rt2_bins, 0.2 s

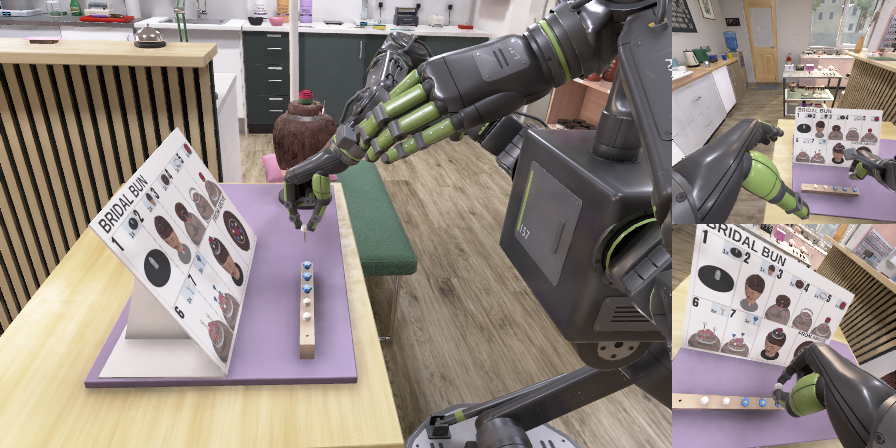R 476 -75 908, 5 13 -99, 93 -37 0, 1, tips 15 35 124, 16 58 125, 6 45 63, -10 43 56, -22 42 51. L 358 149 1139, 30 -53 -79, -92 -37 -10, 96, tips 15 12 123, 21 -106 124, 4 -106 125, -13 -107 122, -28 -104 102. Base. Camera 471 631 1285, -6 -88 -47, -100 5 3

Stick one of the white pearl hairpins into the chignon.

0 130 93 143 126 128 126 255 128 128 128 128 128 128 128 128 128 128 128 128 128 128 128 128 128 128 128 128 128 0 128 128 128 128 128 128 128 128 128 128 128 128 128 128 128 128 128 128
